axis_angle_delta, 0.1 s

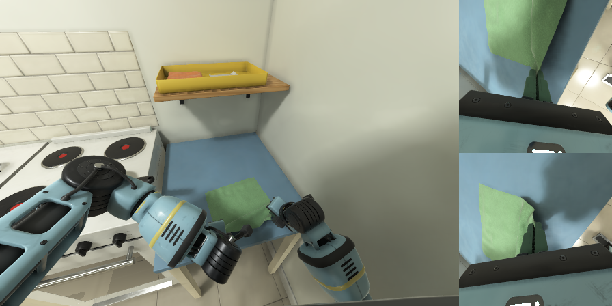R 449 -191 840, 50 9 -86, -59 -69 -42, 2. L 382 26 841, 57 9 -82, -80 -16 -57, 2. Base. Head -3 40. Camera 152 -4 1403, 76 -4 -64, -5 -100 0

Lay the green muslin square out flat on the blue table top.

right position: -0.8 -0.2 -0.5; rotation: -0.38 0.40 0.83 1.1; gripper: 0.0
left position: -0.8 -0.2 -0.8; rotation: -0.48 0.55 -0.68 0.7; gripper: 0.0
base: 0.0 0.0 0.0
